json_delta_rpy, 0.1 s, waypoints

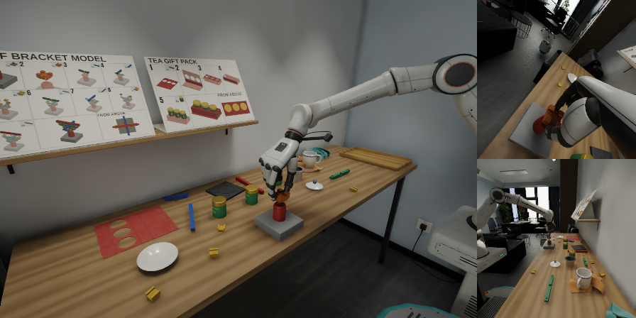R 552 465 140, -1 0 -100, -7 100 1, 25, tips 21 34 176, 22 97 178, 9 63 89, -14 60 80, -31 60 72. Base. Camera 16 998 536, 78 -52 -34, -56 -83 -1

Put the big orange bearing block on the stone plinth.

{"arm": {"position": {"x": 0.0, "y": -0.9, "z": -0.6}, "rotation": {"roll": 0.3, "pitch": -0.2, "yaw": -0.5}, "grip": 0.07, "thumb": {"thumb_x": 3.0, "thumb_y": 18.0, "thumb_z": -4.0}, "index": {"index_x": 2.1, "index_y": -16.9, "index_z": -4.1}, "middle": {"middle_x": 0.0, "middle_y": 1.0, "middle_z": -1.0}, "ring": {"ring_x": -0.2, "ring_y": 0.3, "ring_z": -0.1}, "little": {"little_x": 0.9, "little_y": -0.7, "little_z": 0.7}}}
